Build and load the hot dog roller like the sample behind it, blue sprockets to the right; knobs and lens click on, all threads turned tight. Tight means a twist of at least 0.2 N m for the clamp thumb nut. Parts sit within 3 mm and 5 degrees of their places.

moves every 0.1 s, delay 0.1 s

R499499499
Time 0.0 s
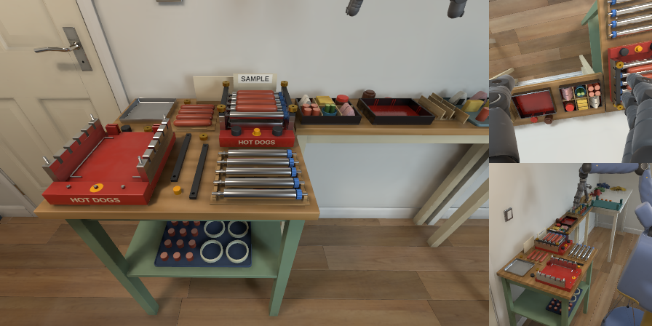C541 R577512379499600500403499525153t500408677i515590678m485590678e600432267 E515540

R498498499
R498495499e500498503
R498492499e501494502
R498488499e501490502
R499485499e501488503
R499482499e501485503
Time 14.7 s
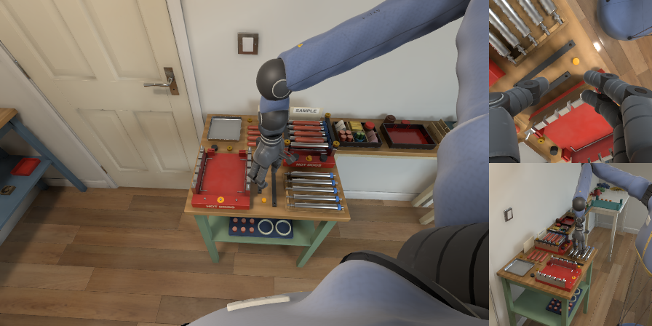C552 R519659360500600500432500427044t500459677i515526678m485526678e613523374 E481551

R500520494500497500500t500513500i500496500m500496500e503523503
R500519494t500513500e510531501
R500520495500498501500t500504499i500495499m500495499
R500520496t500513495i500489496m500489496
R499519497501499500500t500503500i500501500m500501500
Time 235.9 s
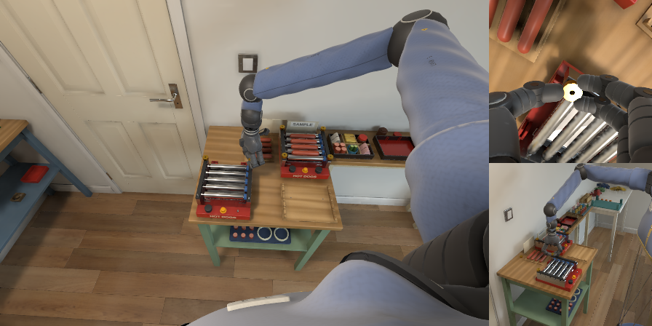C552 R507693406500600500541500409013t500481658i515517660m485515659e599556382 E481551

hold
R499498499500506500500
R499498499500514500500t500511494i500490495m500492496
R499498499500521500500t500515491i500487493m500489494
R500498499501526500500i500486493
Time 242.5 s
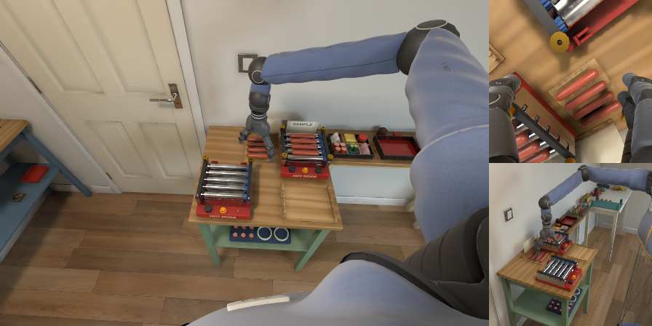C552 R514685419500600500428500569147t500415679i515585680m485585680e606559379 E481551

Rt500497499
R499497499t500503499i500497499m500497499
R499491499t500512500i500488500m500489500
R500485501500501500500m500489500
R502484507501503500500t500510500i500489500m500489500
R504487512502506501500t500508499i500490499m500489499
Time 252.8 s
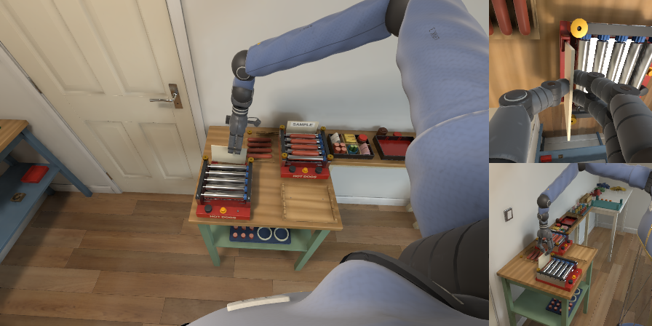C552 R490677411486598489492488401000t500489676i515509677m485510677e591539384 E481551

R502502499
R501501499500500499500
R498501499500500497500
R495503499500500495500
R493505499500500495500
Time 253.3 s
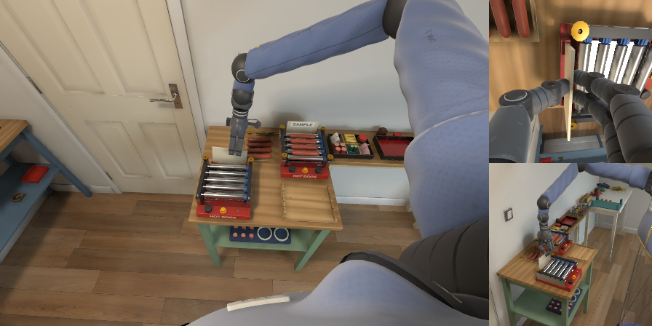C552 R490679411487599489491488401000t500489676i515509677m485510677e589540385 E481551

R494507499500500496500
R496508498500500497500
R499507499
R499506499
hold
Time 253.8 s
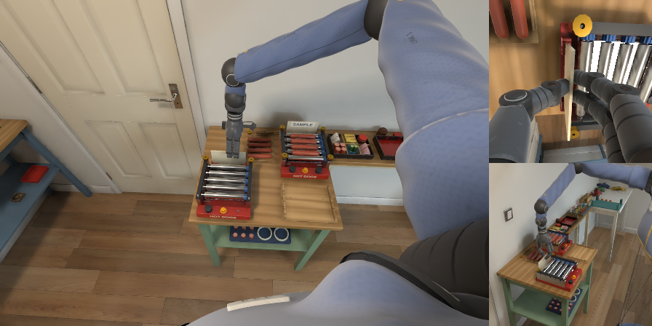C552 R489684411494599488491488401000t500489676i515509677m485510677e581542387 E481551

R499500498
hold
hold
R499498499
hold
hold
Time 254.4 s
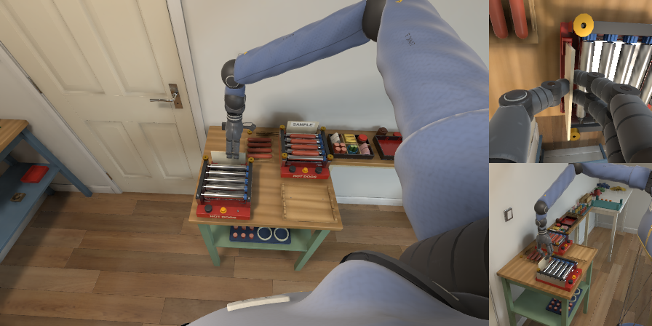C552 R489684411494599489491488401000t500489676i515509677m485510677e581542387 E481551

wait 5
Rt500522489i500485494
Rt500511495i500493497m500492496
Rt500499500i500499500m500500501
Rt500498500i500501500m500502500
Rt500497500i500503500m500503500
Rt500497499i500504499m500504499
Rt500492500i500510500m500509500
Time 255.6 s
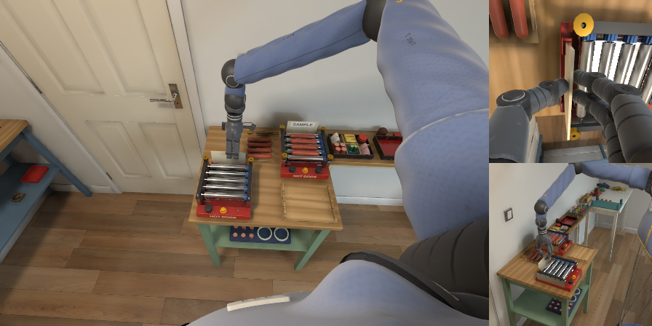C552 R488684411494599489491488401004t500486676i515511678m485512678e581542387 E481551

Rt500489500i500512500m500511500
Ri500510501m500509501
hold
hold
R500493499
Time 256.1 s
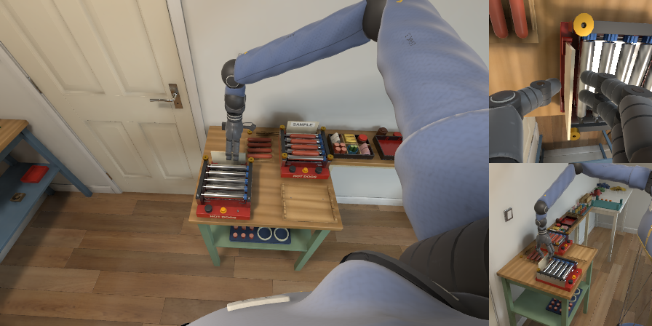C552 R488684411494599489491488401026t500475676i515523678m485523678e581542387 E481551

R501484500500501499500
R503479508501505499500
R505481520501510499500
R509488531501514499500
R511495537502517499500
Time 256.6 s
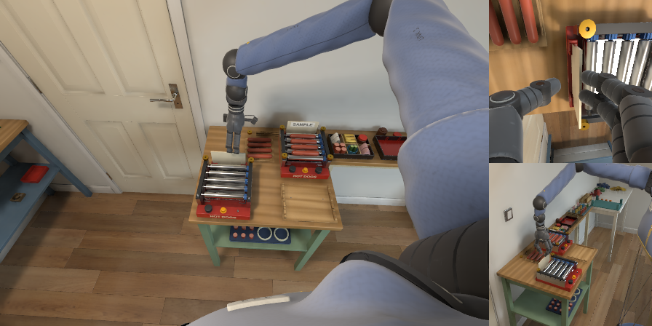C552 R491677417494599490481489402027t500475676i515524678m485524678e583539387 E481551

R511502538502518498500e498506501
R511505538502519498500
R510507538502518498500
R511509538503518498500
R511511538503518498500
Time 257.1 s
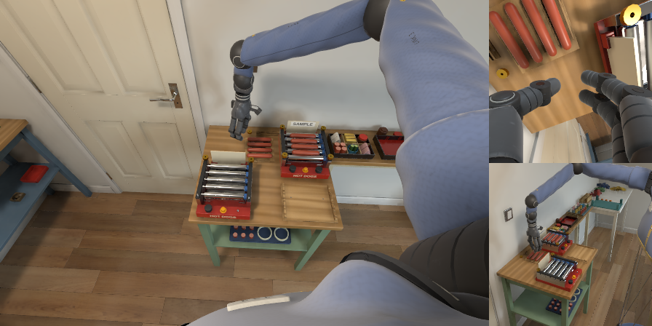C552 R497679438494600494450492414027t500474676i515524678m485524678e582542387 E481551

R511512538502519498500
R511514538502519498500e480518504
R511516538502518497500
R510518538502518497500
R511522537502518497500
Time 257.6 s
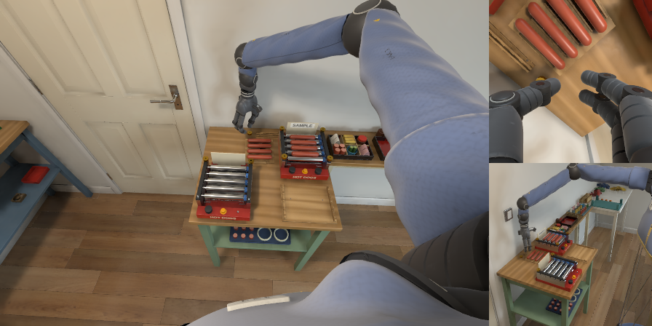C552 R504689460497600498424496436027t500474676i515524678m485524678e574552388 E481551

R510521535502517498500
R508521528502514498500
R506519520502510498500
R502515511501505499500
R500509503501502500500
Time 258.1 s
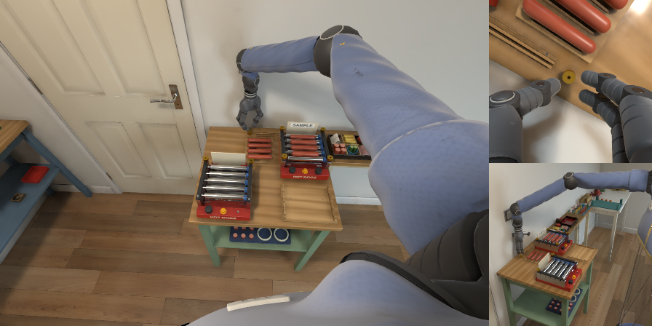C552 R509700475500600499410499456027t500474676i515524678m485524678e559565389 E481551

hold
R501504498
hold
hold
R501508498500500499500
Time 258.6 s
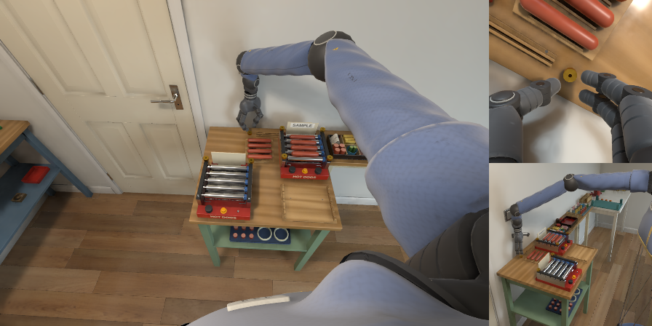C552 R509702478499600500409500458027t500474676i515524678m485524678e556569390 E481551

R502514499
R502518499
R500498499
hold
hold
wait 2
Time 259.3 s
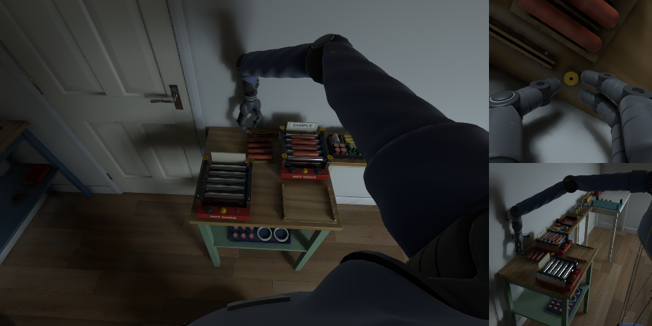C552 R509705477500600500409500458027t500474676i515524678m485524678e555570389 E481551

R500498496502502501500
R500496493505504503500
R501491490508506505500
R501484488510507507500
R500479487512508508500
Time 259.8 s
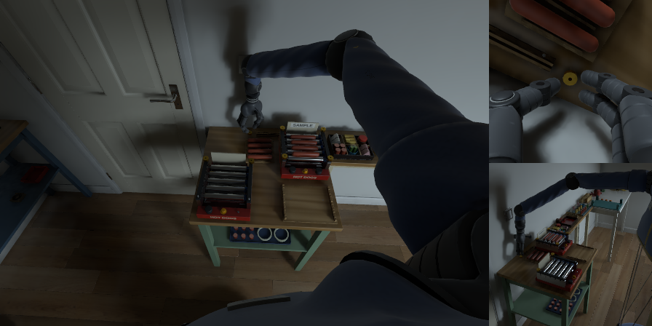C552 R509703474496600508407499464027t500474676i515524678m485524678e568568387 E481551

R499475487513509508500
R499471487514509508500
R499467488515509507500
R499464489515509506500e541491487
R499461490514510506500e535490488
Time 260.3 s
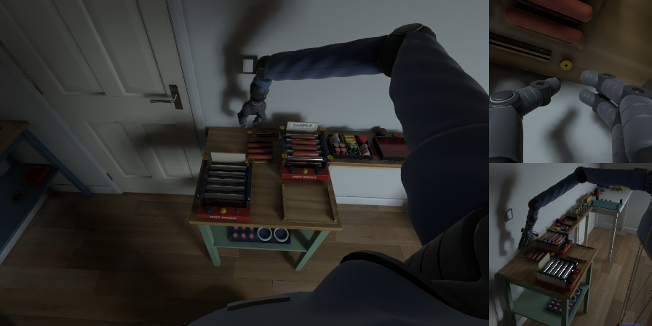C552 R508689469487593535402494479027t500474676i515524678m485524678e597562382 E481551

R500458490514510505500e530490489
R499456491515509504500e524489491
R499453493515509503500
R499453494515509502500
R499451497516510502500
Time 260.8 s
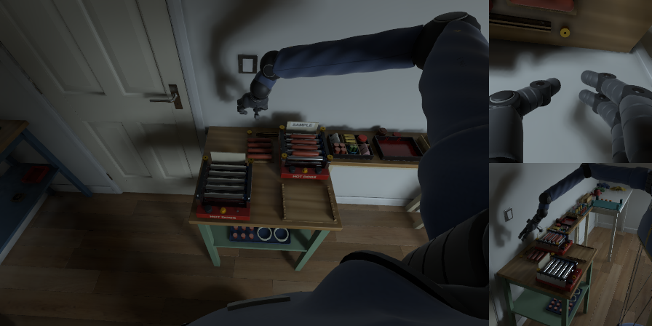C552 R508665466489579560401490495027t500474676i515524678m485524678e612555377 E481551

R499452498516510501500e501489500
R498451499516510500500e494488503
R498452501515509499500e491490506
R498460502513508499500e489494507
R498466503511507499500e487495506
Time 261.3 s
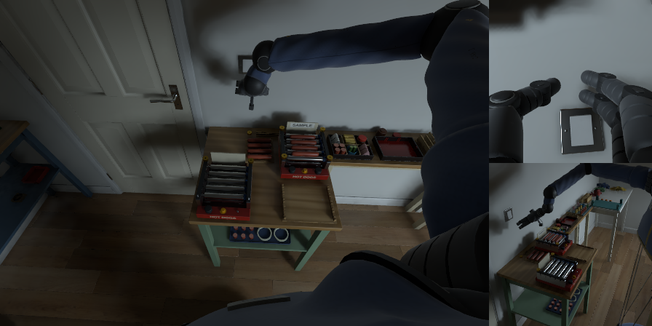C552 R508642466499561579401488508027t500474676i515524678m485524678e613549376 E481551

R499475503509506498500
R499483501506504498500
R499491499503502499500
R499496499
hold
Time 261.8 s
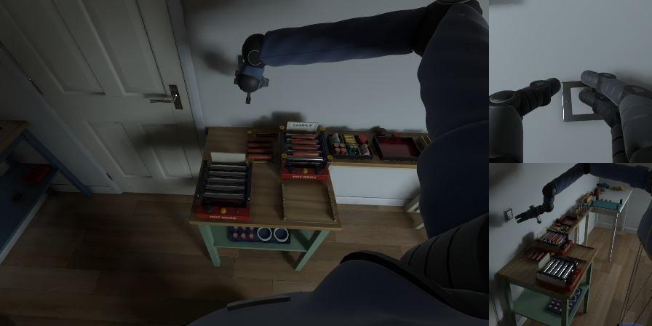C552 R509631468506550586402488514027t500474676i515524678m485524678e608548379 E481551

hold
R499498498
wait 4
R500500503
R500502510
R501503514
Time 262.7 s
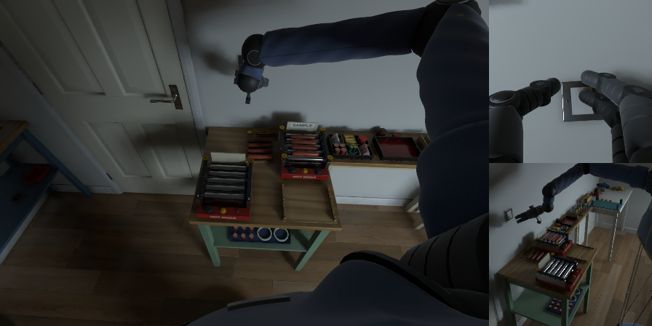C552 R509631468506550586402488514027t500474676i515524678m485524678e608548379 E481551

R501503514
R501502511e500497500
R500500506501500500500e499497501
R499498502e500499500
Re501501500
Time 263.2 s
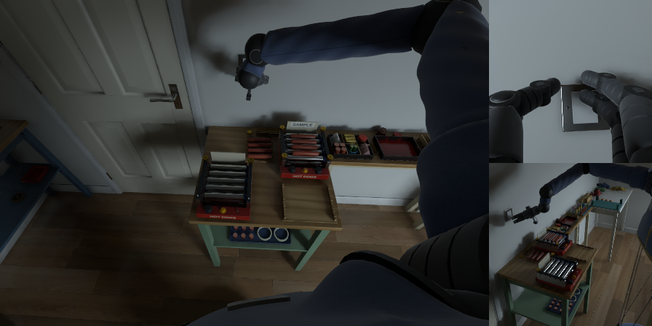C552 R509632476507550586402488515027t500474676i515524678m485524678e607546379 E481551

hold
hold
R499497499
R499498500
R499498502
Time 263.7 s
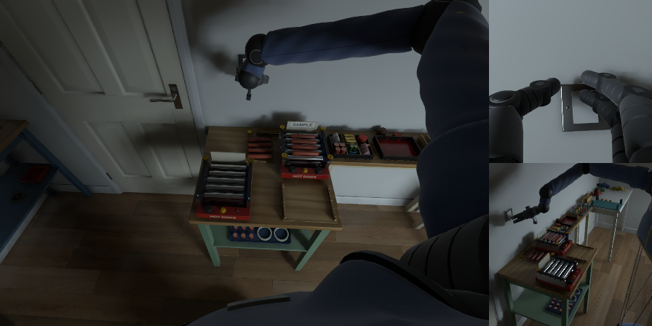C552 R510632476507550587402488515027t500474676i515524678m485524678e607546379 E481551

R499498503
R499498502499500500500
R499498502
R499498502
R500498502
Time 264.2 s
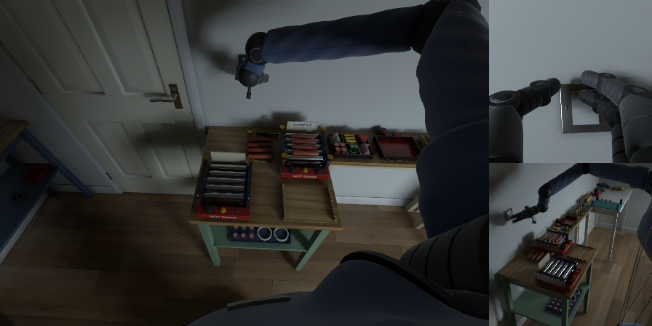C552 R510632478507550586402488515027t500474676i515524678m485524678e607546379 E481551

R500498503
R500498505
R501498506m500502501
R501498506
R501498504
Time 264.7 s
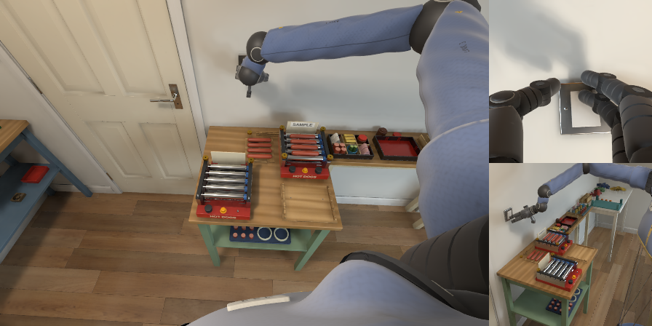C552 R510632480506550586402488514026t500474676i515524678m485522677e607546379 E481551

R501498504
R501498504m500504502
hold
R500498499500500500500m500505503
R500498499500501500500
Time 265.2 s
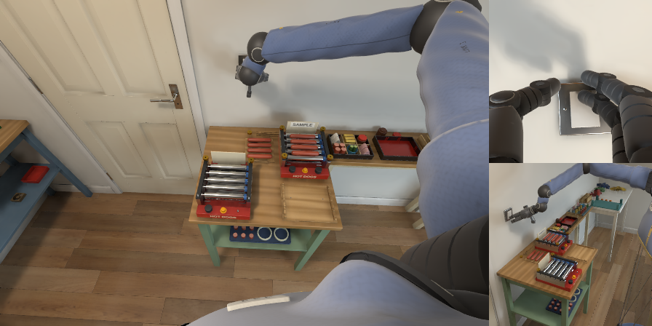C552 R510632481506550586402488513026t500474676i515524678m485522677e607546380 E481551

Rm500505503
hold
Rm500505502
hold
R500499499m500506502
R500502491499500500500
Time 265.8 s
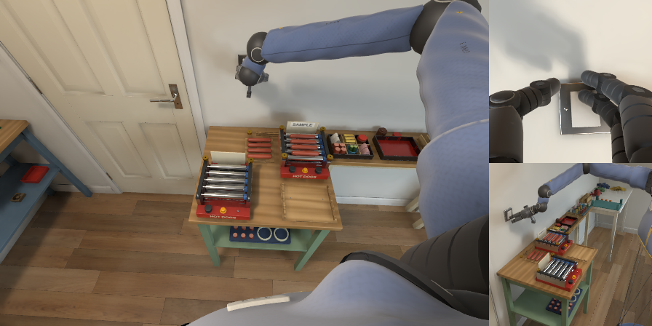C552 R510632480506550586402488514027t500474676i515524678m485523678e607547379 E481551

R499506483496498500500m500506502
R499513480492495500500m500500499
R499517482489492501500m500497498
R499521486487490500500m500496498e515499494
R499523490485489500500
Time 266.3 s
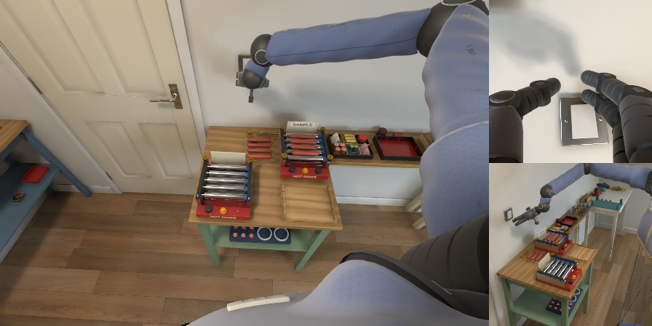C552 R509637474502557582401489510029t500474676i515524678m485527679e612548377 E481551

R499524495484489499500
R499524498484488499500
R499525498484488498500
R500526499485489497500e492504504
R500527501485489496500e485503506
